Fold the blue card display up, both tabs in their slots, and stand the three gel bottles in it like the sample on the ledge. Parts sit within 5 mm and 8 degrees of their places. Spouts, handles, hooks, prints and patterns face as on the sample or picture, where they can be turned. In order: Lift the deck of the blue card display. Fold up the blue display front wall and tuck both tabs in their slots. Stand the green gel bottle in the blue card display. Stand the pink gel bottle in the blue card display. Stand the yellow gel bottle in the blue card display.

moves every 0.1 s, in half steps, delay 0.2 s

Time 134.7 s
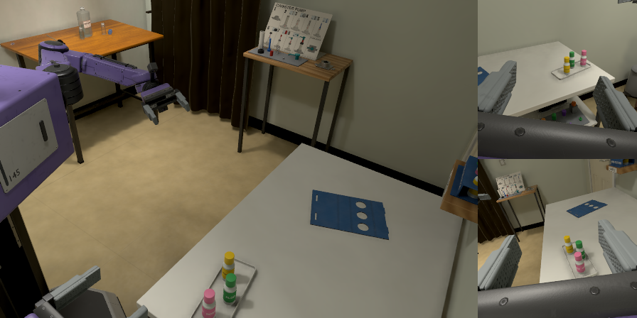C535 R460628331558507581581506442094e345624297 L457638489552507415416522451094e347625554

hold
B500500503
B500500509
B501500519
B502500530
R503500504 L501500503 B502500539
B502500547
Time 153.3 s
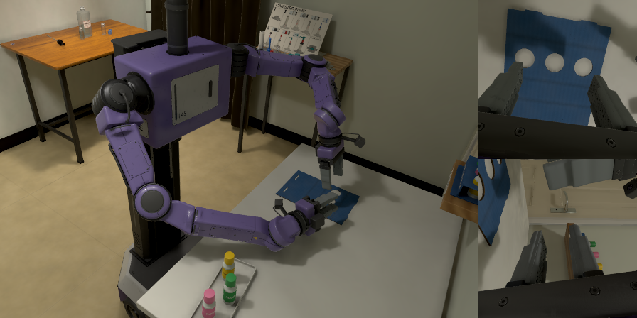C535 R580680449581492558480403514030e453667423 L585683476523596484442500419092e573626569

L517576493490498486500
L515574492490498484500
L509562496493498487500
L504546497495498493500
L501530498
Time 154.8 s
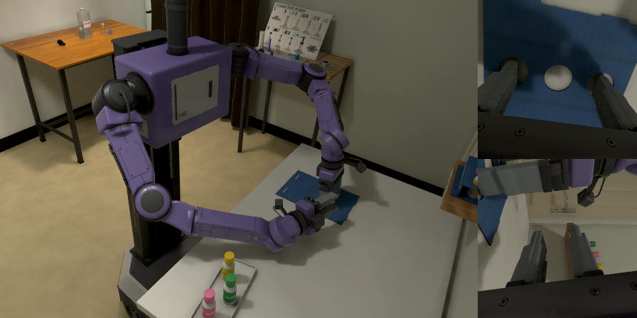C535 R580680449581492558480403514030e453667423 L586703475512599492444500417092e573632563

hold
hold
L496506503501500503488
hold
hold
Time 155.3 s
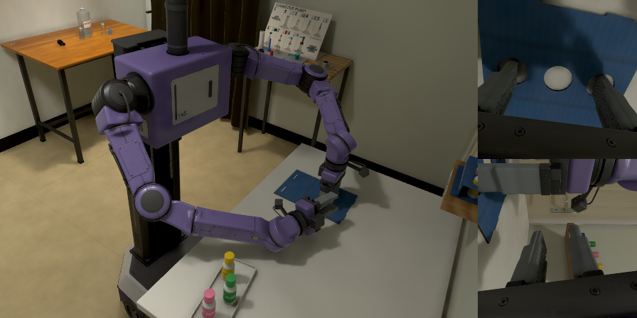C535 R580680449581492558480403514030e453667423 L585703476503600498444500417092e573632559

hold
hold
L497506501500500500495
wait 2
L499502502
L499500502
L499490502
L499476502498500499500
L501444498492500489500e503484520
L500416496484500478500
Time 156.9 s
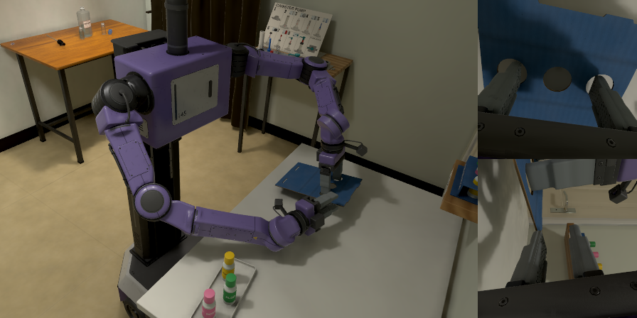C535 R580679449581492558480403514030e453667423 L585687476518598487443500418084e573627566

hold
hold
hold
R504500502500500500484
R509500505
R518500509502500501500
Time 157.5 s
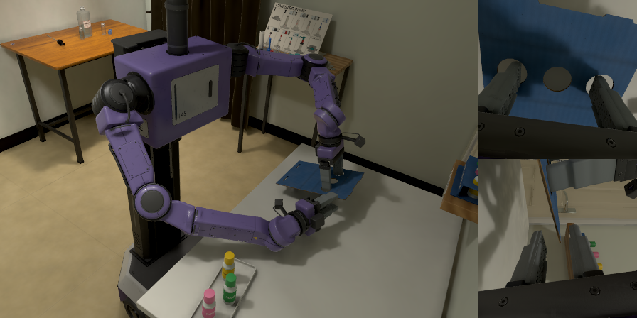C535 R580680449581492558480403514030e453667423 L585683476523596484443500418084e574625568

R524498515503500504500
R525498517
R524498515
R519498512502500501500
R514498507
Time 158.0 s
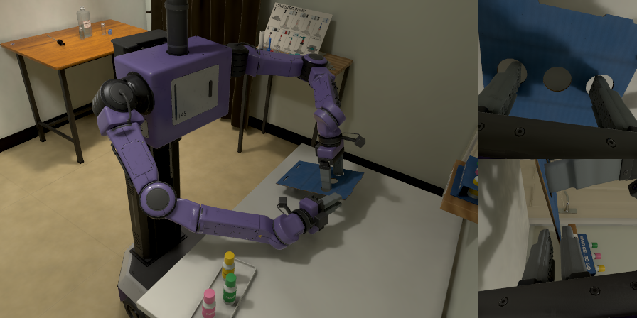C535 R583679451581492558482403513014e457667425 L585683476523596484443500418084e574625568

hold
hold
hold
R500500500500500500486
hold
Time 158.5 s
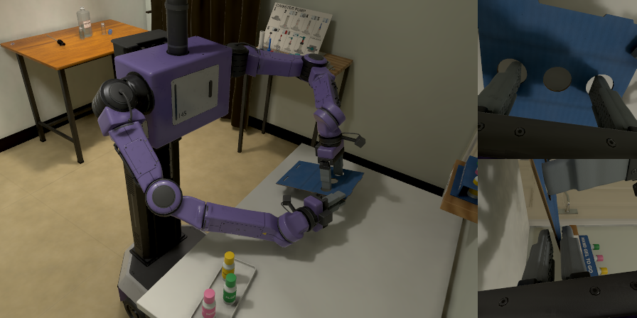C535 R586679453581492558482402512014e460666427 L585683476523596484443500418084e574625568

hold
hold
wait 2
L498498499500500500510
L500498500500500500509
hold
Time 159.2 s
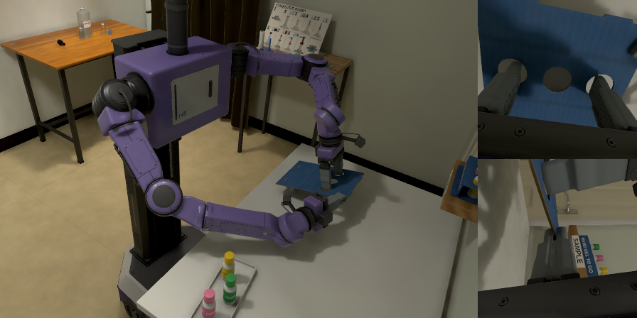C535 R586679453581492558482402512002e460666427 L585683476523596484443500418084e574625568

L499500502
L497496501
L496488503
R497496501497500496500 L501476516499508502460
R496492503490500488500 L509466539497520505460
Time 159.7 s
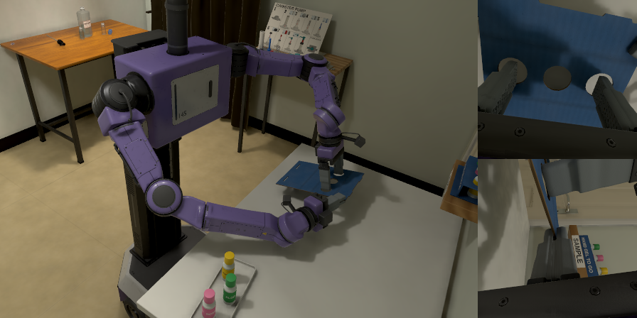C535 R586679453581492558482402512002e460666427 L584682476523596484443500418093e574625568

R493482505482500475500 L518464566496538512482
R488470510474500464500 L524470592494554515500
R483458516468500454500 L522482604489564517500
R475446518464500447500 L514492607485568519500
R470440523463500445500 L503502598479570518500
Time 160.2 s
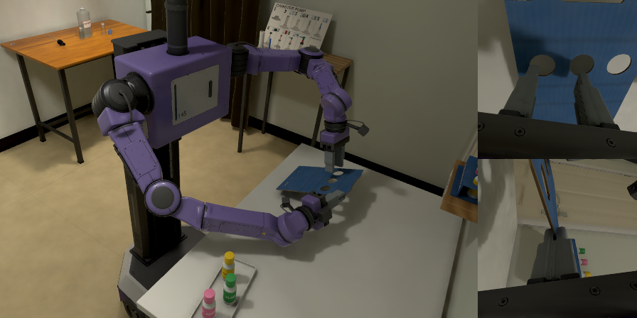C535 R585676454580487559468408523002e459667428 L587676487512597478426494433045e572623580

R466444523462500444500 L494508589473570517500
R466454523462500444500 L487516577468568515500
R468460522462500444500 L480520564464564513500
R468468522462500444500 L476522551457562509500
R471472521460500443500 L472522537451558508500
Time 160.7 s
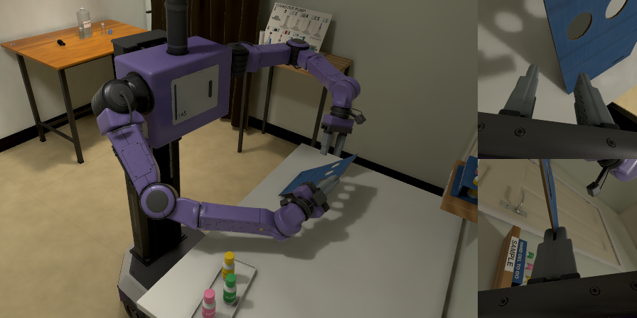C535 R579665458572474564437436544002e456670429 L587678506486591462405476478045e562623602

R471478521460500443500 L471522525447554506500
R471480521460500443500 L470520514442550503500
R471484521460500443500 L472518506439546500500
R471488521460500443500 L472514497436542498500
R472492519460500443500 L477510492435536495500
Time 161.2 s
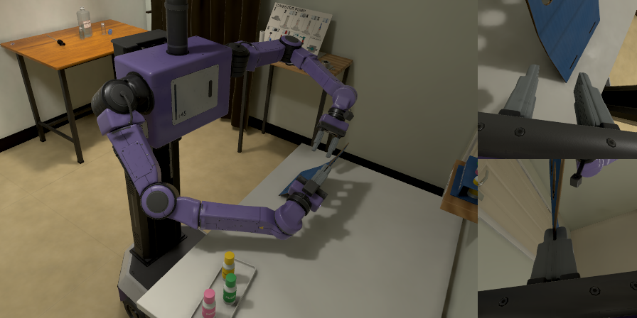C535 R572660463559466573420480556002e456671430 L581682513462573442407473526045e556623611

R473496517461500446500 L479506489437532494500
R476500515466500453500 L484502487445524494500
R483502511474500464500 L488500489457516496500
R489504508483500477500 L491500491472508497500
hold
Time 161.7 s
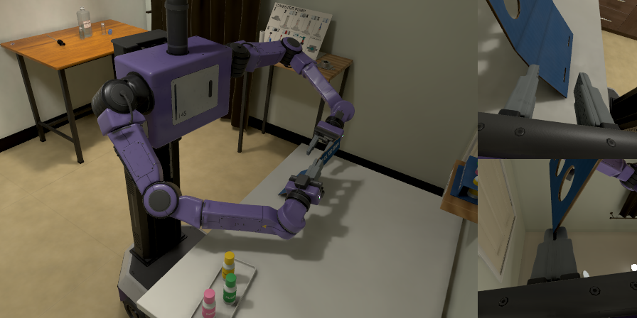C535 R567658466547467582421525556002e458670430 L576684511449545427417494555045e556625611

R497504501496500495500 L496500498494502499500
hold
R500502500
hold
L499500497500500500486
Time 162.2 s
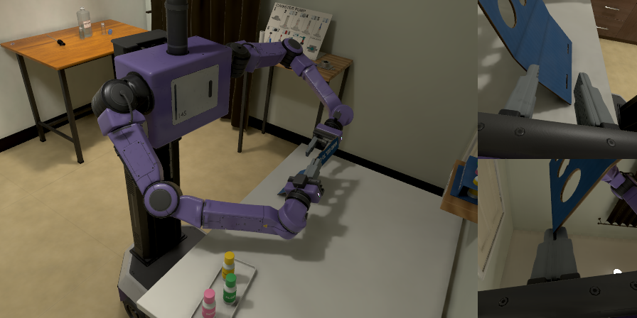C535 R566658467544468584423534554002e458670430 L575684510447539425418500557045e557626610

L490498493
L481500488
L477506483
R498502499498500499500 L479512484
R497504501495500493500 L487516486
R496508503490500486500 L498518490
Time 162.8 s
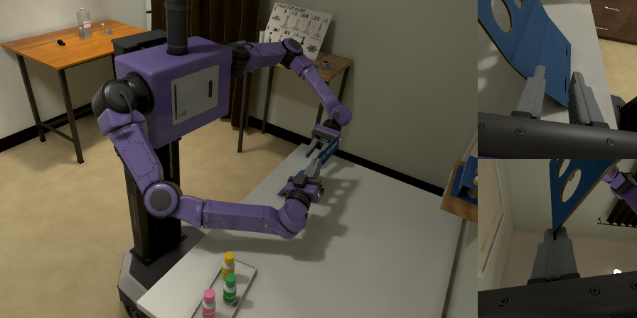C535 R566658467544468584423534554002e458670430 L573684508447539425418500557031e557626610

R492516507480500474500e510484489 L506520492
R488524510471500460500 L512522490
R483532511463500449500 L512524490
R482538513459500445500 L512526490
R481540515458500442500 L512528490
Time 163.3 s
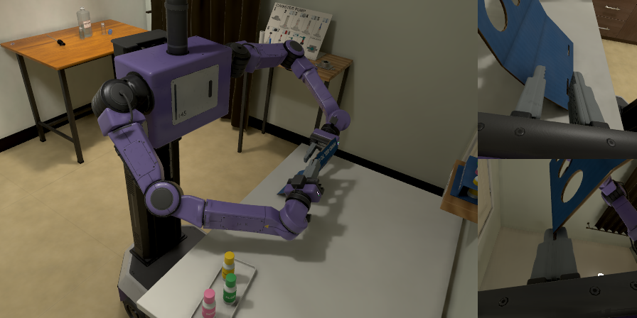C535 R565660468540470586429549550002e460668429 L573688506447539424418500557031e558627608

R481542515458498442500 L511530492e509520482
R479544514458498442500 L510532494
R478546516457498439500 L509534496
R478550516457498439500 L506536497
R476550515459498440500 L505538496
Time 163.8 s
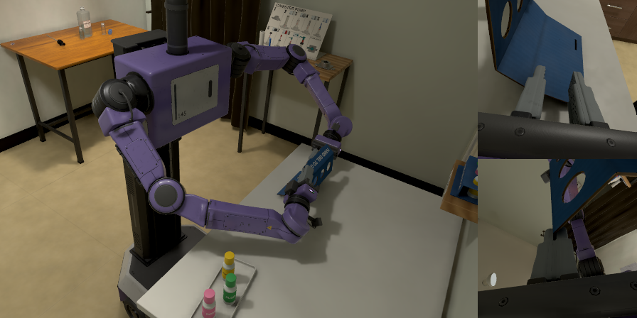C535 R561668471531482593456584531002e462666428 L575693504447539424418501557031e560630604

R476544517459498440500 L504532497
R473536517459498440500 L501526498
R473528517459498440500 L500518500
R474526516459498440500
R476526515459498440500
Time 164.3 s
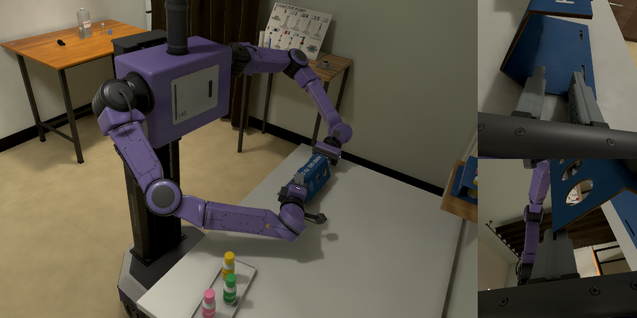C535 R556678474526499597495600502002e459666427 L576699504447538424418500557031e562633601

R479528514459498440500
R482530513458498442500
R485530512458498442500
R486532510458498442500
R488532510458498442500
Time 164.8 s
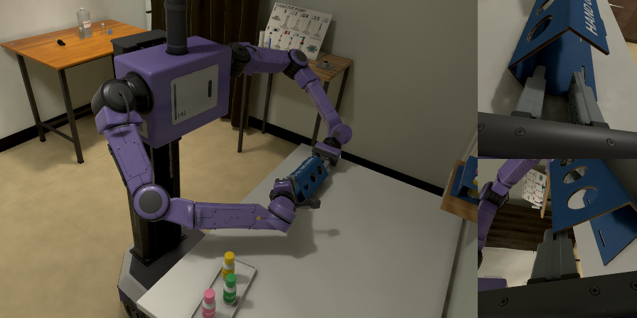C535 R551684477529515594537589474002e452668423 L576699503447538424418500557031e562633601

R490532506458498442500
R493532505460498443500
R495532504458498442500
R496532503460498443500
R499530502460498443500
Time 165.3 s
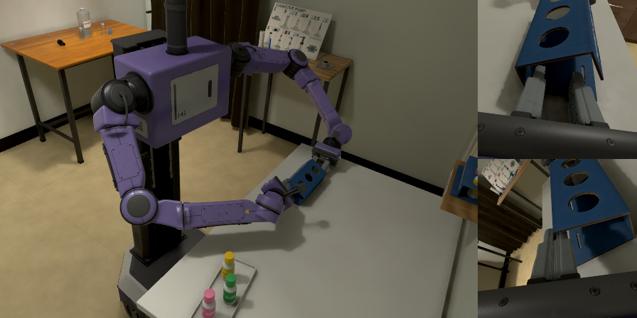C535 R549690479538529588568556452002e444670421 L576699503447538424418500557031e562634601

R500528500462498447500
R500522500470498457500
R500516500480500469500
R503508499487500482500
R503504499
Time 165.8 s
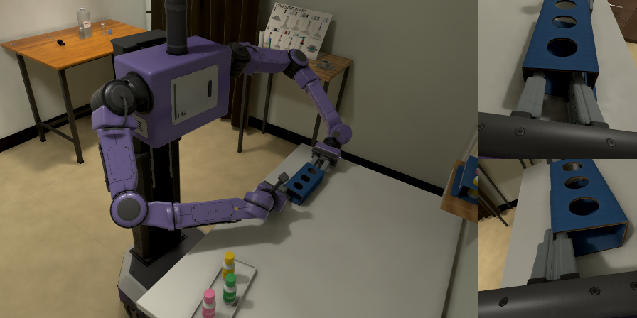C535 R548696480550534579581512443002e438673422 L576699503447538424418500557031e562634601

hold
hold
R500504500
R500506500502498501500
R500508500
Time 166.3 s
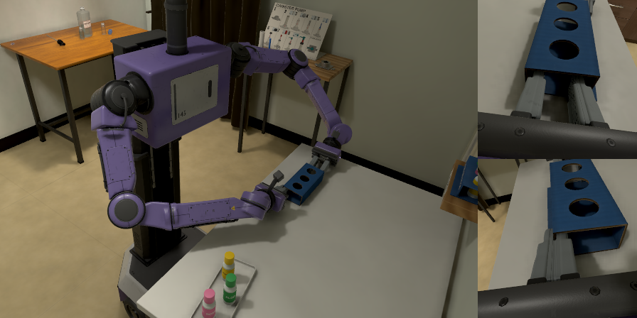C535 R548697480553535577582502443002e437674422 L576699503447538424418500557031e562634601

R503508499
R503506499499500497500
R504506497497500494500
R504508497495500493500
R504510497495500493500
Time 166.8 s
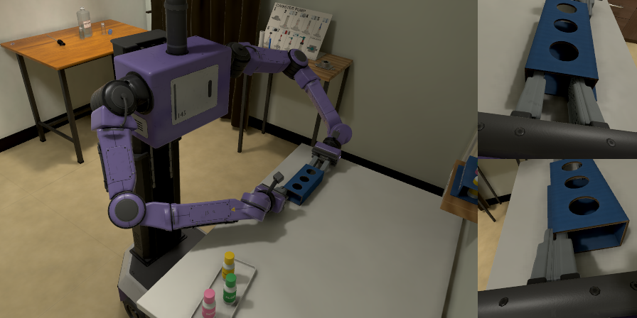C535 R548698480553535577582502443002e437674422 L576699503447538424418500557031e562634601

R503514499
R503516499
R503518499497498496500
R503516499
R503510499
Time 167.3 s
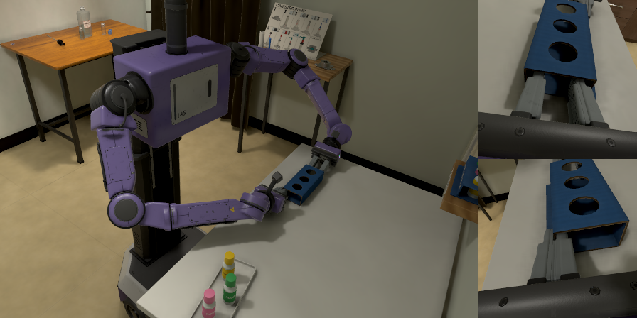C535 R548699480554535577582499443002e436674422 L576699504447538424418500557031e562633601

R503504499
R500500500
R500498500
hold
hold
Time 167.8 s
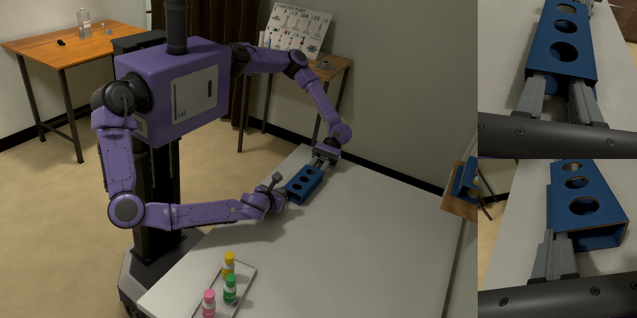C535 R548699480554534577582499443002e436674422 L576699503447538424418500557031e562634601

hold
R500500500499500497511 L500504500503500499496
R500502500500500500500 L502500501500500500500
R497502494 L504498505
R491500486 L509498514
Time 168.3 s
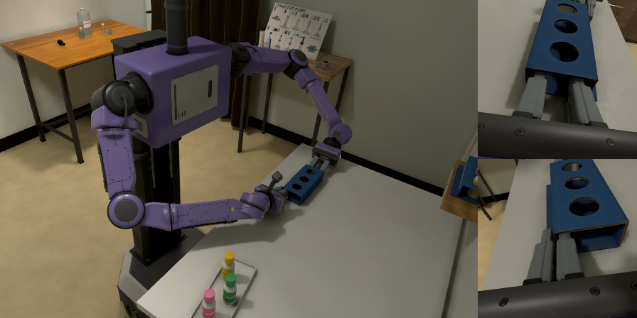C535 R548699480554535577582499443013e436674422 L576699503447538424418500557027e562633601

R482494475498502504500 L517494527
R476484465498508508500e467490481 L523488543497498501500
R474466455495524522500e462472464 L510466566493494505500
R475448449492538537500e462454451 L491444586489490508500
R472436440489550544500e464440443 L467428593489488508500
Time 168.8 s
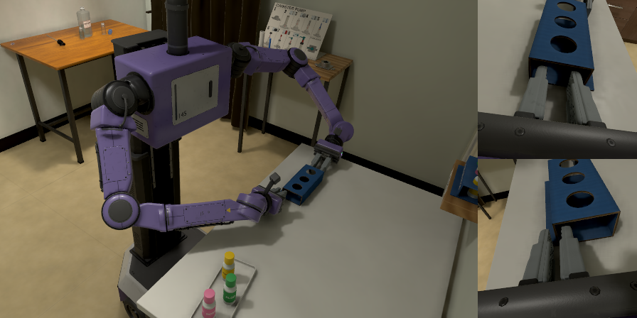C535 R545697475555537575580501440013e433673420 L579698508447537423418500557027e561633603

R466434431489556546524 L452426588489490508500
R459438415490562545500 L451438567
R453444403492564541500 L463456546494496503500
R448452392491566538500 L478476525496498503500
R443458385491568534500e450442470
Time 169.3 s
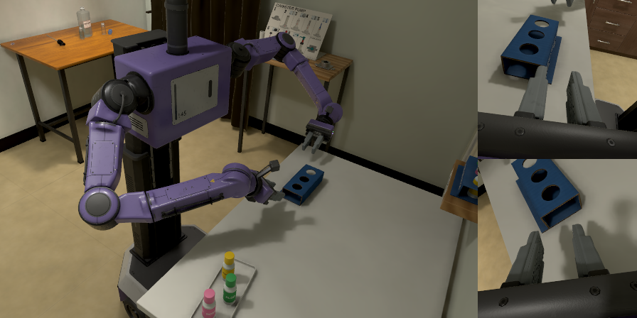C535 R538685461563560549551516415037e425662409 L572685525451529418414500551027e550622618

R439464378491570531500e445448476 L496496503
R435468374491572527500
R432474370490574524500
R431478369490574520500
R431484369489574517500
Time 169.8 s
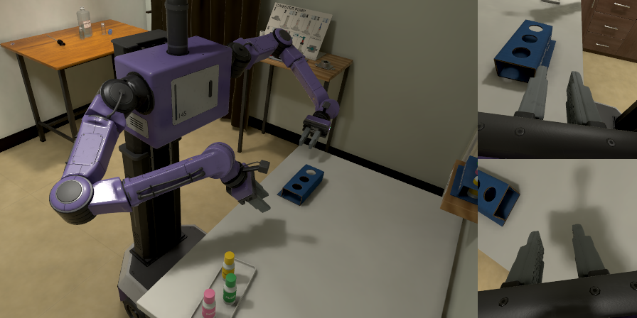C535 R526676437563576513501516401037e414650403 L570682527452528417414500550027e546620621

R432486372489576512500e456462497
R434490375486576509500e464472499
R436494381484576505500e472480501
R439498387482574500500
R445502394481574497500
